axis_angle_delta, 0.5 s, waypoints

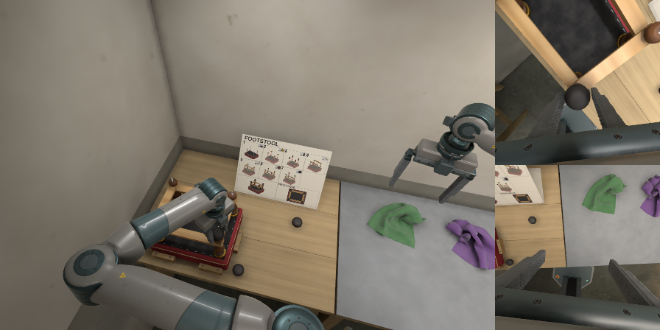R 602 32 516, 0 0 -100, 0 -100 0, 128. L 331 567 252, 0 0 -100, 95 -32 0, 56. Base. Camera -44 301 1176, 59 25 -76, 42 -91 3

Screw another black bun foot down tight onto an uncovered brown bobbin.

right position: 0.0 0.0 0.0
left position: 0.1 0.0 0.0; rotation: 0.00 0.00 1.00 40.1
base: 0.0 0.0 0.0
